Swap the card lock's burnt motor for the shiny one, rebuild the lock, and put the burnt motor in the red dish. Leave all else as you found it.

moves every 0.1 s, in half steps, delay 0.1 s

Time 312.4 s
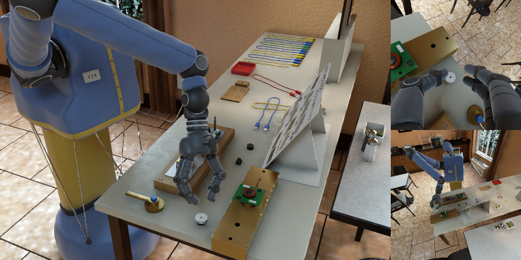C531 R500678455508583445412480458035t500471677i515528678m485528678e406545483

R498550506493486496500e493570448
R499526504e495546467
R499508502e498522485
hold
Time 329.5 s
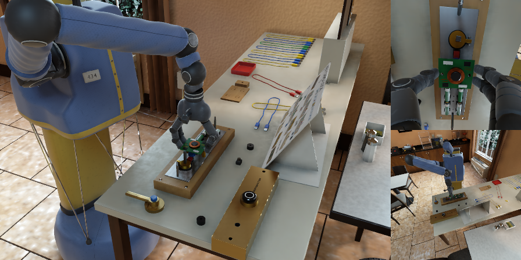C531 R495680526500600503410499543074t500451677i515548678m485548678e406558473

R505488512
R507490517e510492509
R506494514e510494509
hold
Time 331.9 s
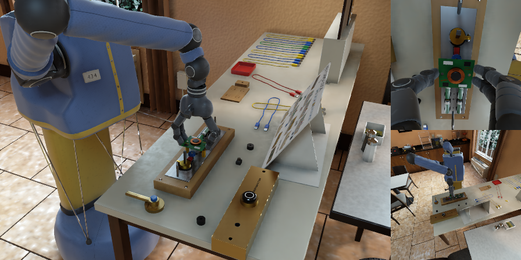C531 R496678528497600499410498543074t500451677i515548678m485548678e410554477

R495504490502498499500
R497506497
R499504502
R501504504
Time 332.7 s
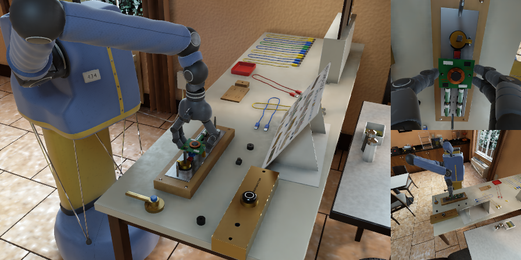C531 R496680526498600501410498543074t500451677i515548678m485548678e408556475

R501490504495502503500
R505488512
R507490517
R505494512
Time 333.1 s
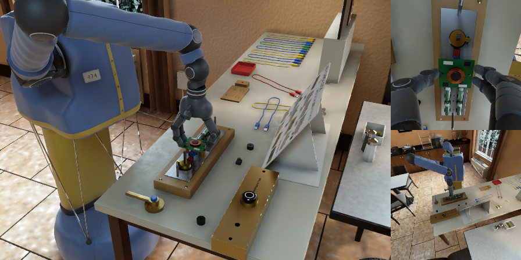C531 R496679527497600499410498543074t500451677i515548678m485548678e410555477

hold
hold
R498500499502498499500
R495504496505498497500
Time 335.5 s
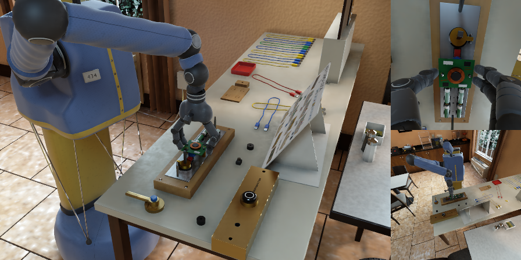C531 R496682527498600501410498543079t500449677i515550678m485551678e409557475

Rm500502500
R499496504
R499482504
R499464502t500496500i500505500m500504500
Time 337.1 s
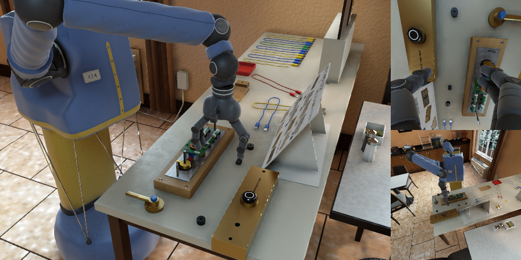C531 R516662493498600502410498543108t500434677i515564678m485564678e409550480

R551498413
R551500413
R553502414
R550508419
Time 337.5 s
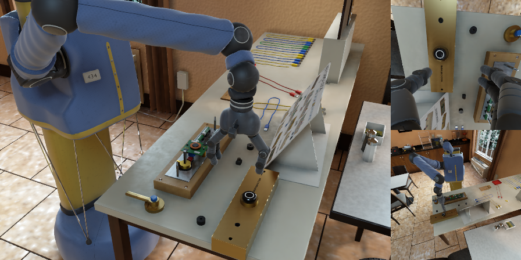C531 R527662473499600502410498543108t500434677i515564678m485564678e418554482

R534534443
R517560472
R505560491e513536485
R500544500497500497500
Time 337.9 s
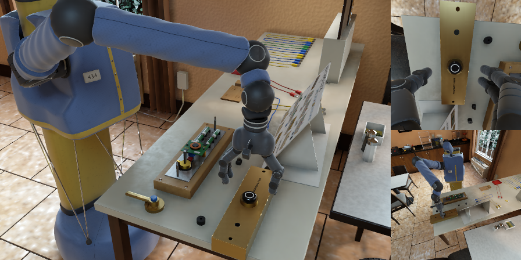C531 R534671462499600501410499543108t500434677i515564678m485564678e426561483

R499520504
hold
hold
R501520504t500502500
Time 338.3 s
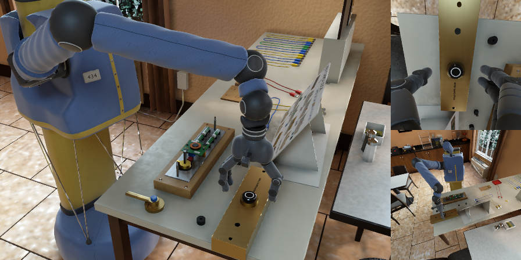C531 R534676462500600500410500543108t500434677i515564678m485564678e426564481

R503544505500498500500t500506500i500498500m500498500
R503556505t500502500m500499500
R505552506t500504500i500497500m500497500
R502542507t500508500i500494500m500494500
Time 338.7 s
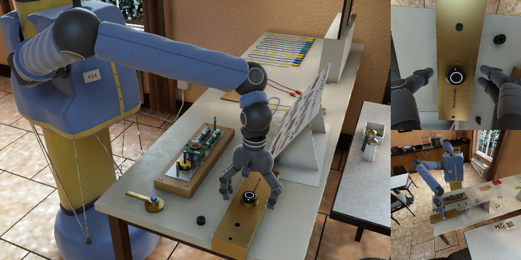C531 R534685463500600500409500542103t500438677i515563678m485563678e427568480

R499528504t500512500i500492500m500491500
R497514503t500496500i500501500m500502500
R499502502t500491500i500504500
Rt500491500i500505500
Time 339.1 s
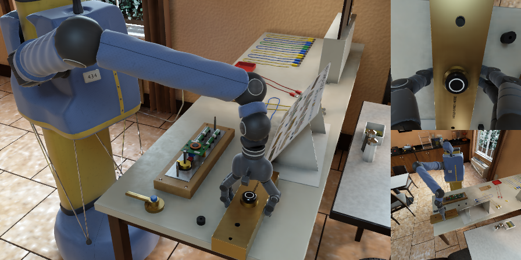C531 R534691463500600500409500542096t500441677i515559678m485559678e428572478

Rt500503500i500496500m500496500
Rt500507500i500495500m500496500
Rm500496500
Ri500495500m500496500
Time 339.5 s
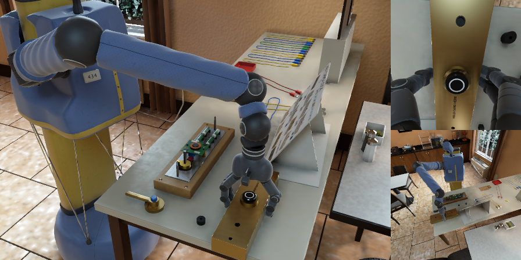C531 R534691463500600500409500542095t500441677i515558678m485559678e428572478

Ri500500499m500496500
Ri500501500m500501500
Rt500503500i500496500m500496500
Rt500517498i500484499m500485499
Rt500531495i500473497m500474497
Rt500535494i500471497m500471497
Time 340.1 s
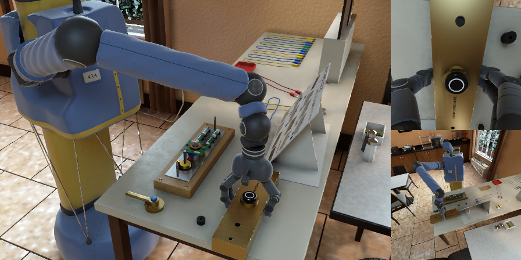C531 R534691463500600500409500542089t500444677i515556678m485556678e428572478

Rt500538492i500468496m500468496
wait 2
R499478502
R499458502
R501442504
R499434504
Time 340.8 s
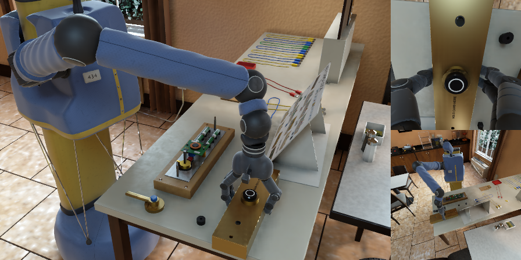C531 R534688463500600500409500542087t500445676i515555678m485555678e428570478

R499420504e503464524
R498404506e501454532
R492400520e493450529
R482408538
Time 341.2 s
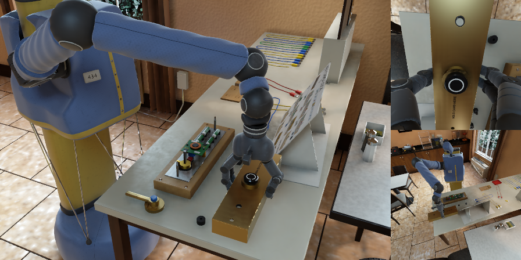C531 R534672463500600500409500542087t500445676i515555678m485555678e426561483

R466438565
R455470585
R450488596
R449494598
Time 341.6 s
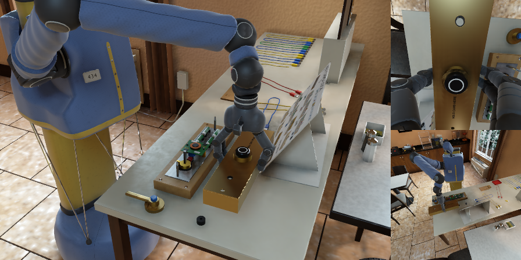C531 R528659475501600499409501542087t500445676i515555678m485555678e418552484

R451496598e473488492
R451496598e476488495
R451494600e478490496
R449496598e481494494
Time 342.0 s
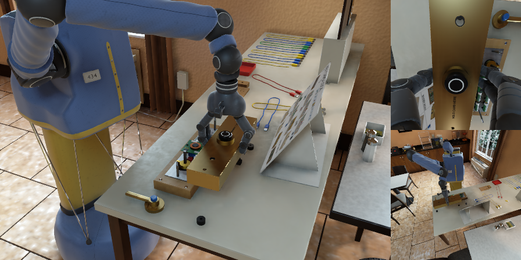C531 R518659493501600499409501542087t500445676i515555678m485555678e409548482

R450496596e485496495
R452496596e490496497
R453496594e494496500
R457498587501502502500e498498501
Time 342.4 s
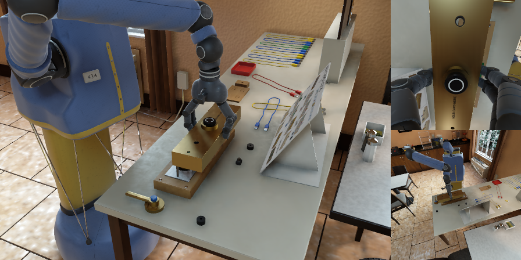C531 R506659517501600499409501543087t500445676i515555678m485555678e405546481

R465504567e502504499
R478508544e506508495
R491508522e504508495
Re501506496
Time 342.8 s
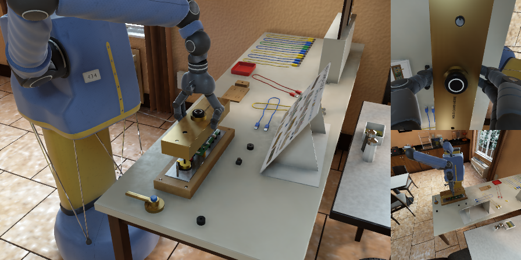C531 R499660531500600499410501543087t500445676i515555678m485555678e405545482

hold
R499494504
R499494504
hold
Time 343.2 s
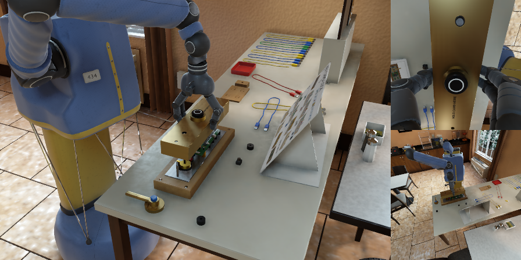C531 R498661531500600500410500543087t500445676i515555678m485555678e405545482

R501506502
R499526502
R499542502
R499550504
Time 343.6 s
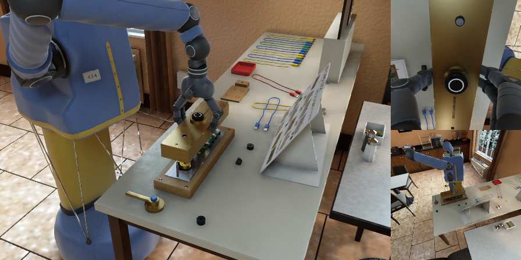C531 R498665531499600500410500543087t500445676i515555678m485555678e406547481

R499548504e515528486
R499540504e512522489
R499530502e509520490
R499520502e507516492
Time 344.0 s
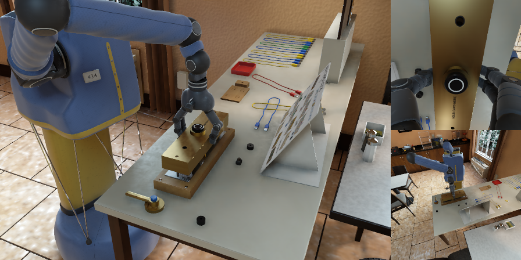C531 R498675531499600500410499543087t500445676i515555678m485555678e410553478

R501512504e504512493
R499508504e504510495
R499506504499500498500e501508496
R499502504
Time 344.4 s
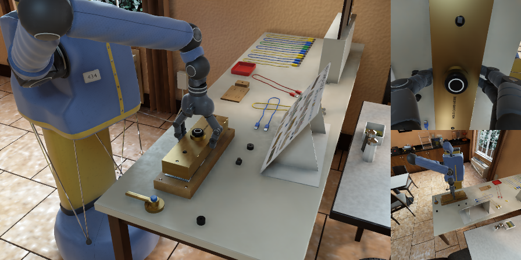C531 R498679531500600500410500543087t500445676i515555678m485555678e411555477

R498498506497500497500
R498496506497500497500
R498498506
R499502504
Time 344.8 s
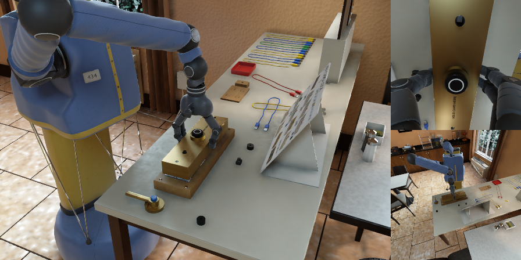C531 R498680532502600498410503543087t500445676i515555678m485555678e411555477

R499502502
R498498499
R496496499
R496496499501500498500
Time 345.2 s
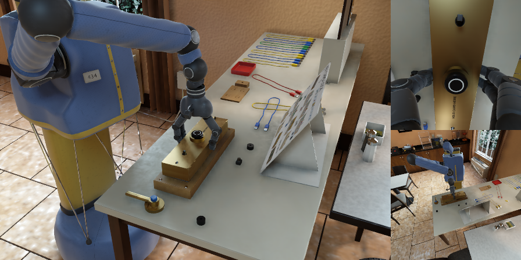C531 R498681532502600498410503543087t500445676i515555678m485555678e412556477

R498498499
R501498498
R502496499
R504494499
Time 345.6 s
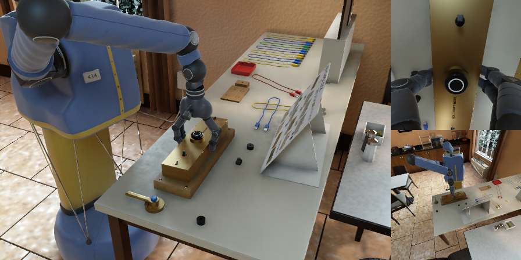C531 R498682531503600499410503543087t500445676i515555678m485555678e411557476

R504496501499500502500
R504496501501500502500
R504496501501500502500
R502496501501500502500
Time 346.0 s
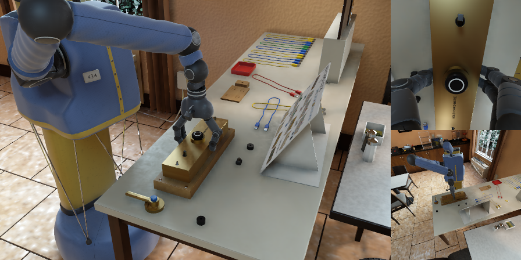C531 R498682531501600500410501543087t500445676i515555678m485555678e412557476

hold
R499498504
hold
hold
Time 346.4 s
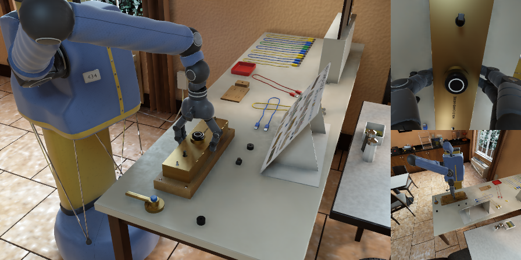C531 R498683531500600500410500543087t500445676i515555678m485555678e412558476

hold
R499496504t500529496i500476498m500476498
Rt500510500i500492500m500492500
Rt500499500i500501500m500501500
Rt500498500i500502500m500502500
R501498502t500497500i500503500m500503500
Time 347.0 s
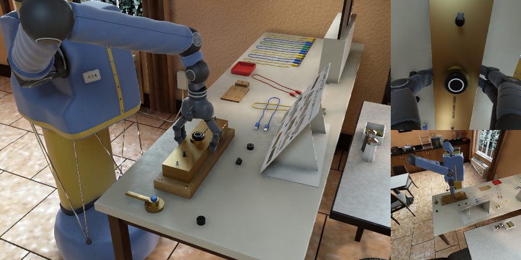C531 R498683531500600500410500543090t500444677i515556678m485556678e412558476

Rt500497500i500504500m500504500
Rt500492500i500508500m500508500
Ri500505500m500506500
Rt500496500m500503500
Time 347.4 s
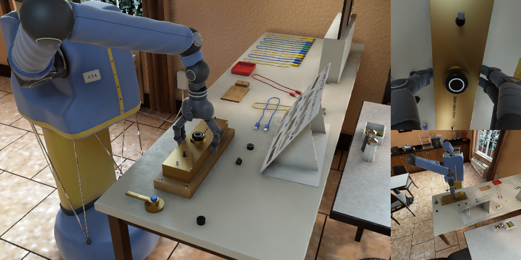C531 R499682531500600500410500543099t500439677i515561678m485561678e412558476

hold
R499494502
R499480502
R499462502
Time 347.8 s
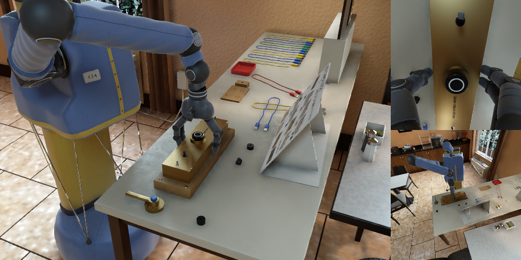C531 R499682531500600500410500543106t500435677i515564678m485564678e412558476

R499452504500496500500e486472510
R503448505500486500500t500506500i500496500m500497500
R510442507499462502500t500514500i500488500m500489500
R524440511499438502500i500488500m500489500
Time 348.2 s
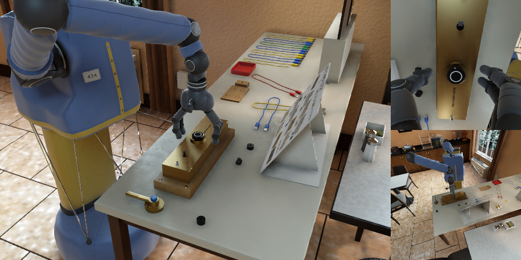C531 R499673532500600500408500539104t500436677i515563678m485564678e409552478

R556458523500422500500t500507500i500488500m500489500e531466549
R582484531500416500500t500502500i500488500m500488500e562478563
R597498538500412500500t500502500i500488500m500488500e579486570
R599498538500414500500t500507500i500488500m500488500e577490571
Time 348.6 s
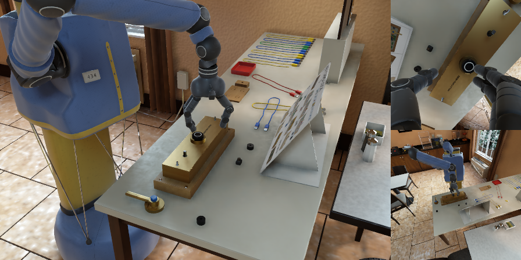C531 R507665535500600500400500494080t500448677i515550678m485552678e416544489

R597498538501414498500t500511500i500488500m500488500e575492577
R595500537501412498500t500512500i500488500m500488500
R591504536501412498500t500512500i500489500m500487500
R588514533501412498500t500512500i500495500m500494500
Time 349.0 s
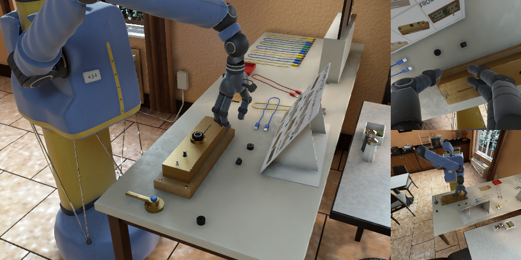C531 R531665543499600500431499428054t500458677i515534678m485535678e432541507

R568538525501410498500t500507500i500499500m500499500
R543562517501408498500t500508498i500492498m500492498
R519580508501416496500t500503500i500498500m500497500
R503584503501426496500t500508498i500495499m500494499
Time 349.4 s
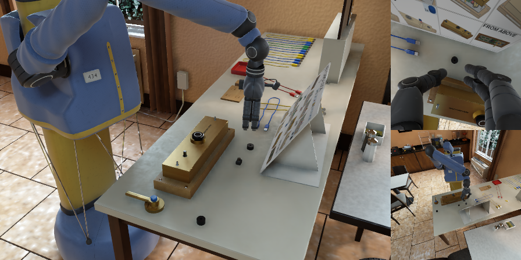C531 R546673549498600500491500400036t500469676i515527678m485528678e445543522

R496570501501450498500t500516495i500490497m500489497
R498546501501474498500t500500501i500502501m500502501e516516503
R499522502499490498500m500505501e508508500
R498506501t500491503i500507502e503506497
